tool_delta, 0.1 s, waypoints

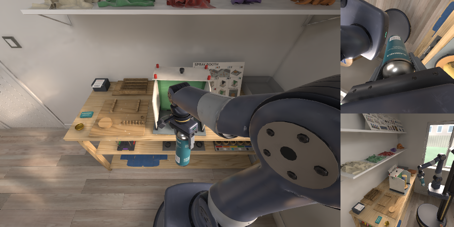R 60 497 280, 12 97 -23, -65 25 71, 65. Base. Head 0 49. Camera 786, 0 75 66, 100 0 0

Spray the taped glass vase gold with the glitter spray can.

R547560477498506528490 B499500500 E502501
